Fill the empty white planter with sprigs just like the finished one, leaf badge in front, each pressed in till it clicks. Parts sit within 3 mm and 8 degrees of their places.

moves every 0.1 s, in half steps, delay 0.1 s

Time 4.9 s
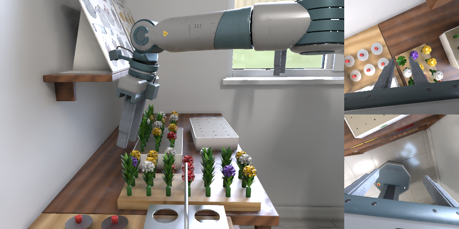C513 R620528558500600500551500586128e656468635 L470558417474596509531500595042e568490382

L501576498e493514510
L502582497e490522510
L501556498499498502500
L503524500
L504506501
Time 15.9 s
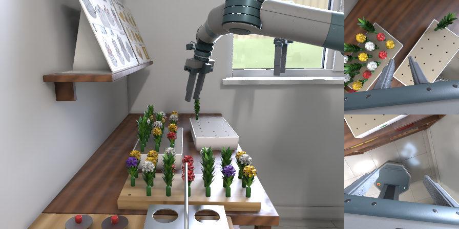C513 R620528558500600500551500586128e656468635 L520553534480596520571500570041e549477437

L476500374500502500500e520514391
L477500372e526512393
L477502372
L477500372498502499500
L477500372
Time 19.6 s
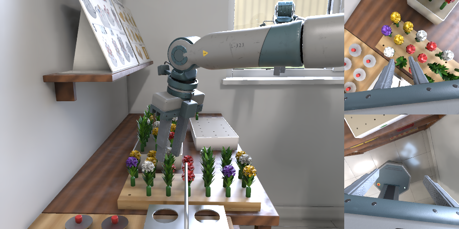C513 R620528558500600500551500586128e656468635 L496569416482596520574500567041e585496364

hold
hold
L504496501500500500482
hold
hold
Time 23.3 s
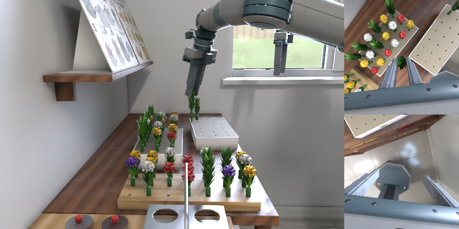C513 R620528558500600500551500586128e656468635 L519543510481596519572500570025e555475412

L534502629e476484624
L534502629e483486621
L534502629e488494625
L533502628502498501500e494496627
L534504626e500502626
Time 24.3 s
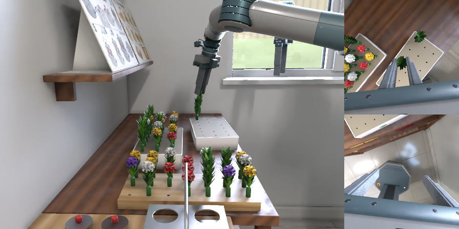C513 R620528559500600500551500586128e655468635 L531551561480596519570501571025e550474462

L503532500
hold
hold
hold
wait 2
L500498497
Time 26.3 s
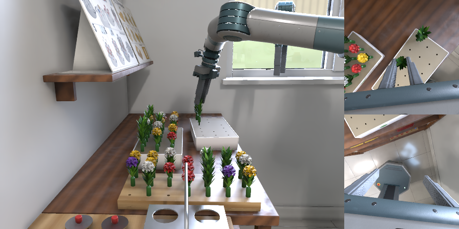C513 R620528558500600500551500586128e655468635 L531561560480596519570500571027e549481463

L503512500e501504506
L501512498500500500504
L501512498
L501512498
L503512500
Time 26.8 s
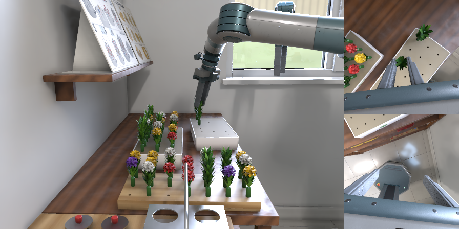C513 R620528558500600500551500586128e656468635 L531564560480596520570500571029e549482464

L504512498
L503518500
L501522498498500499490
L501528498
L501532498
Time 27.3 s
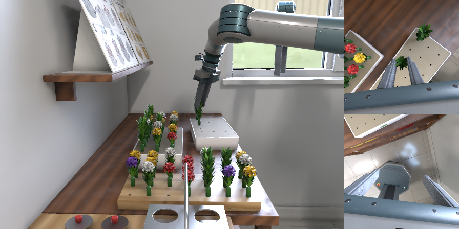C513 R620528558500600500550500586128e655468635 L531565561479596520570500571030e549482464

L502536497
L501500498498500499500
hold
hold
hold
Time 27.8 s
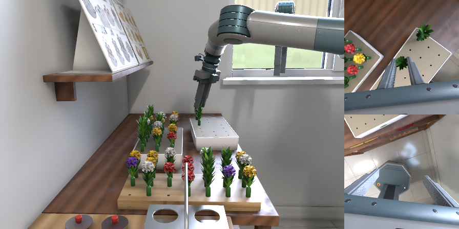C513 R620529559500600500551500586128e656468635 L531565561480596520570500571030e549483464

hold
hold
L502496497498500499511
hold
L504492498
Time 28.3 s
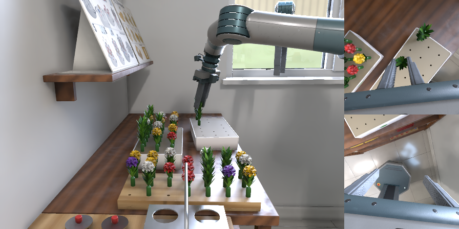C513 R620528558500600500551500586128e656468635 L531565561480596520570500571034e549483464

L503488500
L503470500
L502450494
L501436471
L500436443e500464443
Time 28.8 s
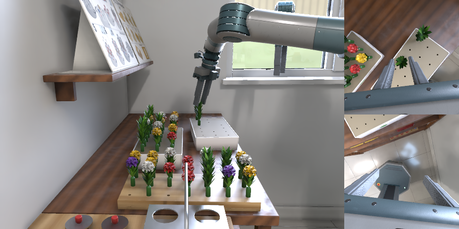C513 R620528559500600500551500586128e656468635 L531561560480596519570500571041e549480464

L496454408e496476410
L493478381500502500500e497488386
L492496365e499504373
L491502362e506508370
L493502364e513510371
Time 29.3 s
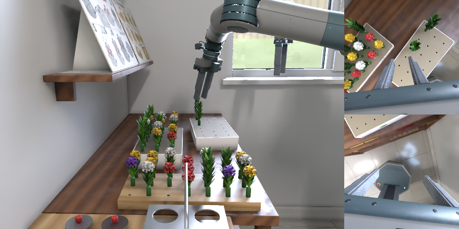C513 R620528558500600500550500586128e656468635 L530552540480596520571500571041e549475443

L495502365498502499500e519514373
L496502363e526516373
L494502362498502499500e533520373
L493502364e540522378
L493504364498502499500e547524378
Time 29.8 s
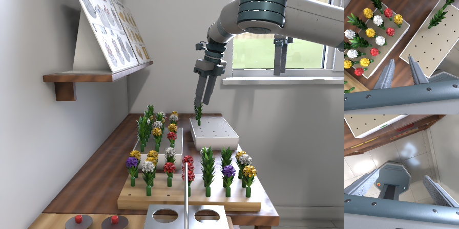C513 R620528558500600500551500586128e656468635 L528553510480596520572500570041e554478413

L495504365e553526383
L495502365500502500500e560530388
L495500365e565532394
L495502365500502500500
L495502365
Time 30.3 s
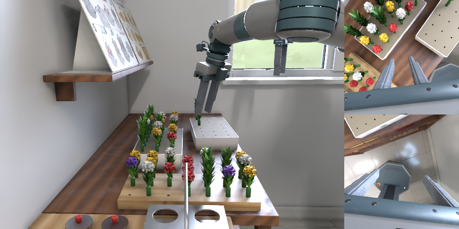C513 R620528558500600500551500586128e656468635 L526554479481596521573500569041e567485385

L495502365498502499500
L495502365
L495502365
L495504365
L496510370497502500500
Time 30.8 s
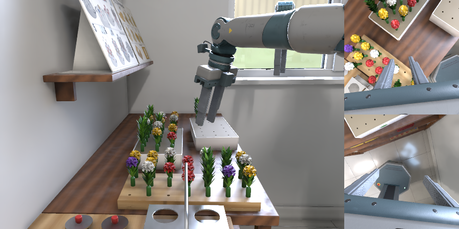C513 R620528558500600500551500586128e656468635 L524555449482596521574499568041e585494364

L495528395
L498546424
L499540460
L502522484
hold
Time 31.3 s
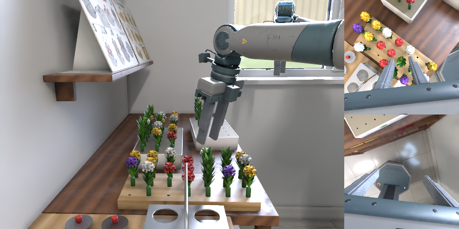C513 R620528558500600500551500586128e656468635 L523562427482596521574500567041e597500355

hold
hold
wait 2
L502496504
hold
hold
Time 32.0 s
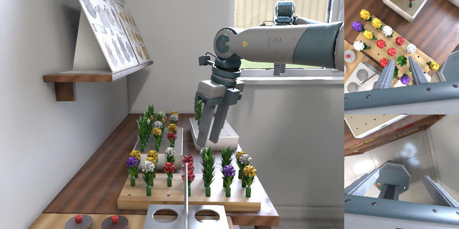C513 R620528558500600500551500586128e656468635 L523563427482596520574500567041e598500355

hold
hold
L504522501
L503546500
L503554500
L503542500
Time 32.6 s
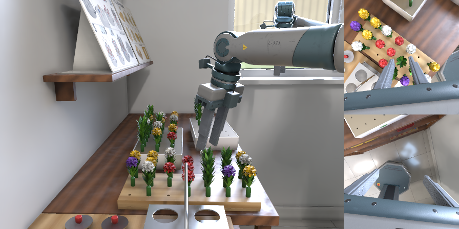C513 R620528558500600500551500586128e656468635 L523566427482596520574500567041e598500355

L504522501
hold
L502500501
L502498501502500501482
hold
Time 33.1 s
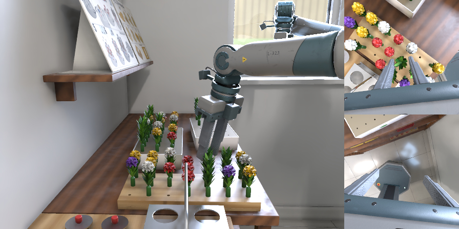C513 R620528558500600500551500586128e656468635 L523572427482596520574500567041e597501355

hold
hold
hold
hold
L503472500
L503442500
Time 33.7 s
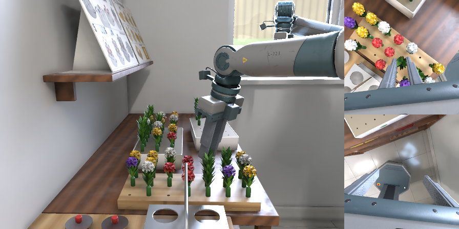C513 R620528558500600500551500586128e656468635 L523572427481596521574500567026e598501355

L502410501
L503394502
L504380508
L506374519
L510386547
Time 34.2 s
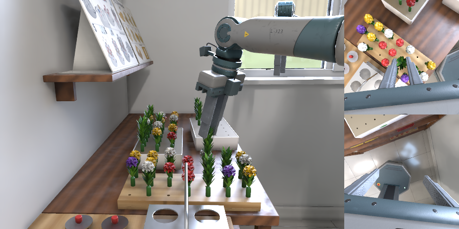C513 R620528558500600500551500586128e656468635 L523554428481596521574500567026e597499355

L517406579
L521440607498498499500e435454552
L524468624e432452556
L526490630e432448562
L528504632
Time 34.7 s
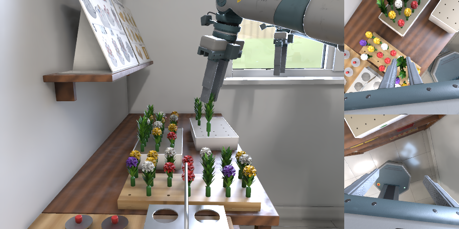C513 R620528558500600500551500586128e656468635 L526536445481596520574500568026e586491364

L528508632500498500500
L528510632
L527510633502498501500
L527510633
L527510633503498500500e436464604
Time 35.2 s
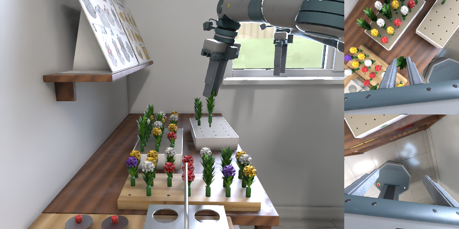C513 R620528558500600500550500586128e656468635 L531538474481596519573501569026e570482381

L527510633e439466614
L527508633e444466620
L528510632500498500500
L528510632
L527510633502498501500
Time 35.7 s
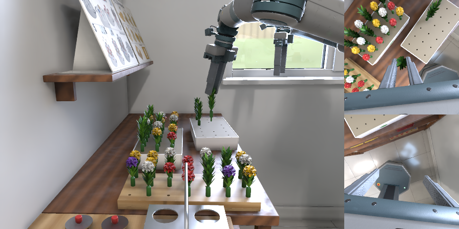C513 R620528558500600500550500586128e655468635 L536541504481596519572500570026e557474406

L527510633502498501500e469486634
L525508632e477488637
L526512630502498501500e484492637
L527518626e489502631
L521540600e492518606
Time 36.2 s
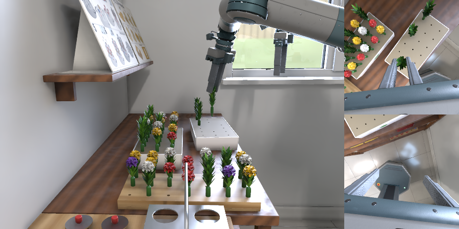C513 R620528558500600500551500586128e655468635 L542544534481596519570501571026e550471436

L515560568e493530571
L506566532e492540539
L503554510e493534517
L500532500
L503514500
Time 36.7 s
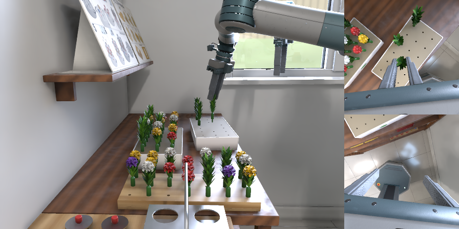C513 R620528559500600500550500586128e655468635 L544555548480596519570500571026e549476452

L503502500
hold
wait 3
L501498498
L501498496
hold
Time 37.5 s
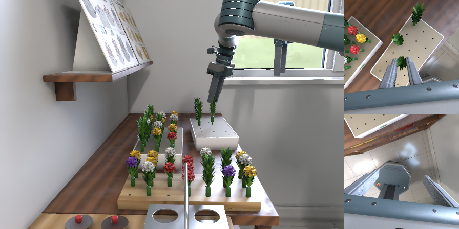C513 R620528558500600500551500586128e655468635 L544557548480596519570500571026e548477452

hold
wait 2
L503500500
L501504498
L501510498
L501512498
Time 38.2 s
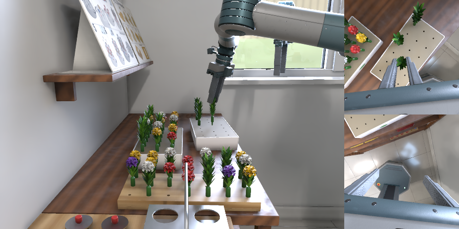C513 R620528558500600500551500586128e655468635 L544558548480596519570500571026e548477452

L501512498
L501512498
L503512500
L503512500
L503512500500500500505
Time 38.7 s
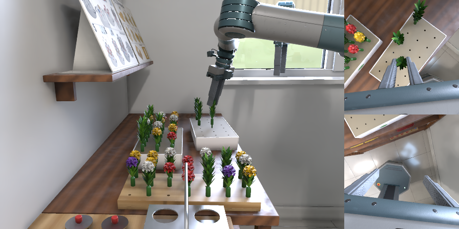C513 R620528558500600500551500586128e655468635 L544561548480596519570500571027e548479452

L503512500
L501512498
L501512498
L501512498
L503512500
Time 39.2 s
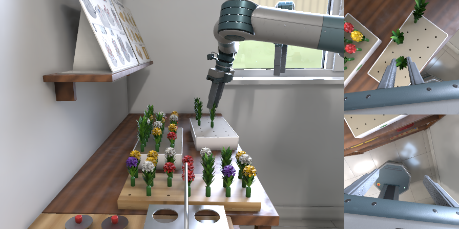C513 R620528558500600500551500586128e655468635 L544564548480596519570500571029e548481452

L503512500
L503518500
L501522498
L501526498
L501532498
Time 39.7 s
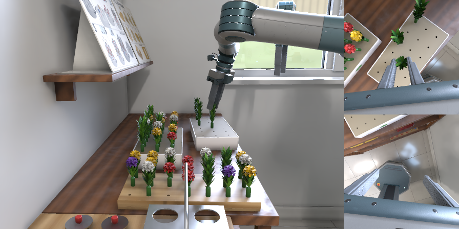C513 R620528558500600500550500586128e655468635 L544564548479596520570501571030e548482452

L502536497500500497490
L502536497
L500498500498500499500
L501496498
hold
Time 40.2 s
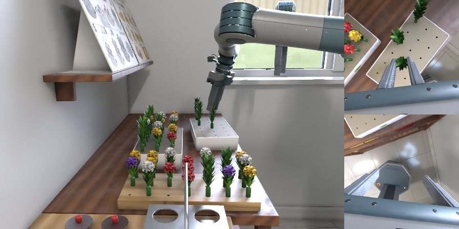C513 R620528558500600500551500586128e655468635 L544566548479596521570500571030e547483452

hold
hold
hold
L503496500498500499511
L503494500
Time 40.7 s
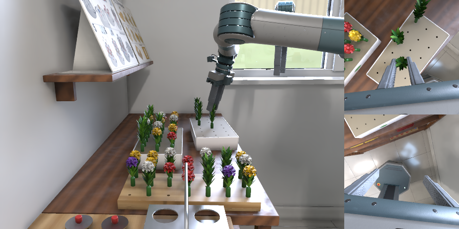C513 R620528558500600500551500586128e656468635 L544566548480596520570500571030e547483452

L504492498
L504488498
L503470500
L502450494
L497436473
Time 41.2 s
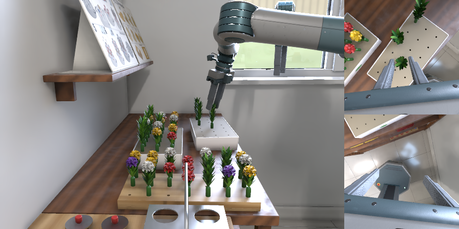C513 R620528558500600500551500586128e655468635 L544564548480596519570500571041e548482452

L492436442e505466442
L487454406e507476406
L483478381
L481496367498502499500
L479502363
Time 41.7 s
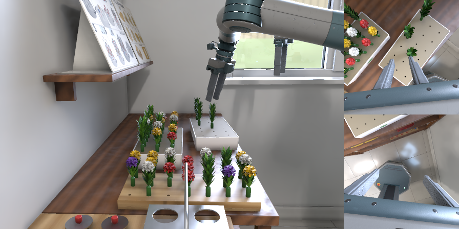C513 R620528558500600500550500586128e655468635 L542553534480596520570500571041e549476436

L479502363e528520367
L481502363e537518368
L481502363500502500500e546520370
L481502363
L480502364498502499500
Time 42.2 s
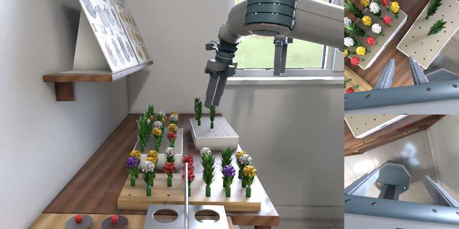C513 R620528558500600500551500586128e656468635 L537553503480596520571500570041e556480405

L480502364498502499500
L479500366
L480500364499502502500
L482500365
L482502365497502500500
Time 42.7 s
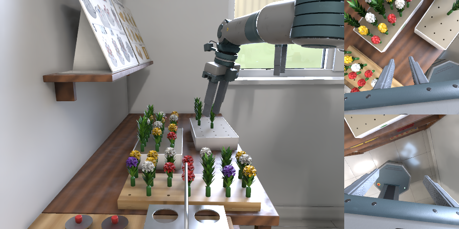C513 R620528558500600500551500586128e656468635 L532554473481596521572499569041e572488378

L480502364
L480502364498502499500
L480500364500502500500
L480500364
L480502364
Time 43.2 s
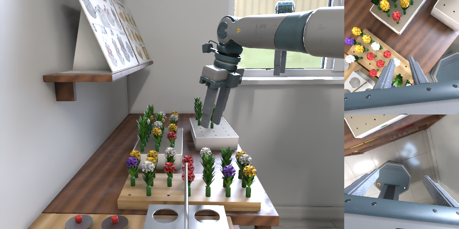C513 R620528558500600500551500586128e656468635 L527555442482596521574499568041e590496360

Re498502499 L481508370e559532464
L485528395
L490546426
L497542460
L500522483
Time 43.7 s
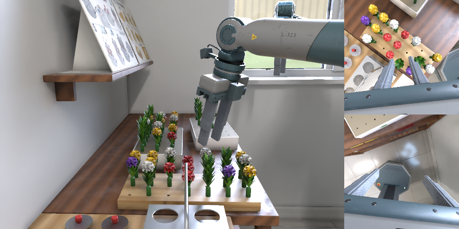C513 R620528558500600500551500586128e656468635 L523559416482596521574499567041e604502352

hold
hold
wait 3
L503496502
hold
hold
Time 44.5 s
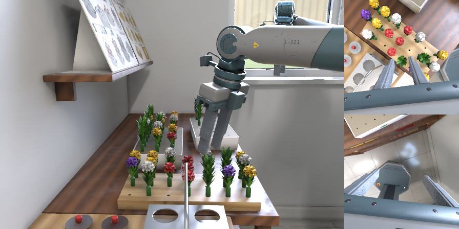C513 R620528558500600500551500586128e656468635 L523563414482596521574500568041e605503351

L503498502
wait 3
L502522501
L500546500500502500500
L500554500
L503542500
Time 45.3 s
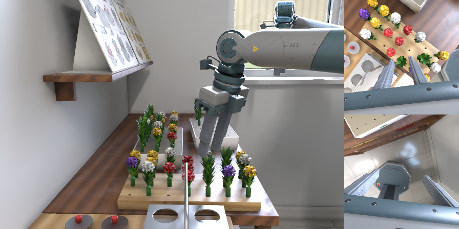C513 R620528558500600500551500586128e656468635 L522566415482596521574500567041e604503351

L503522500499500502500
hold
hold
L502496501500500500482
hold
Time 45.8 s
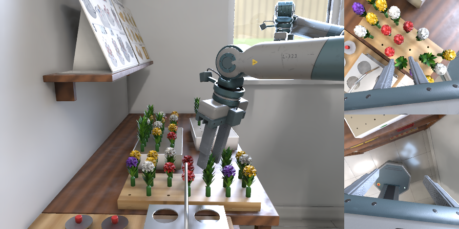C513 R620528558500600500551500586128e656468635 L522572414482596520574500567041e604503351

hold
hold
hold
hold
L503472502500500500496
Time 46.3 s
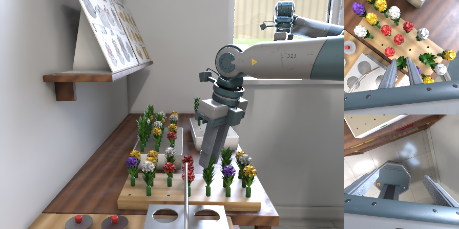C513 R620528558500600500551500586128e656468635 L522572414482596520574500567026e604503352

L503444502
L503414502
L503398502
L505386511
L504382525500500500500
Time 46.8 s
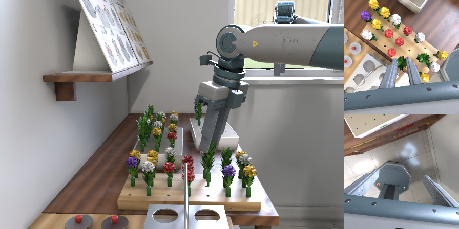C513 R620528558500600500551500586128e656468635 L522560415482596520574500567026e604502352

L506394556
L509416586
L512448613
L512472625500498500500
L513492628e432462556
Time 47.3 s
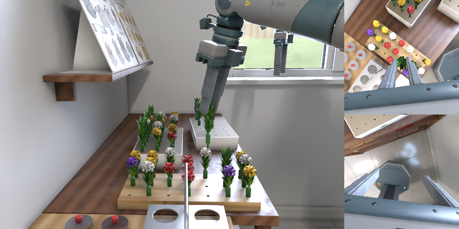C513 R620528558500600500551500586128e656468635 L523539428481596520574500567025e595497357

L512500630e430460558
L513504628502498501500
L516506631
L515508632
L513506631502498501500
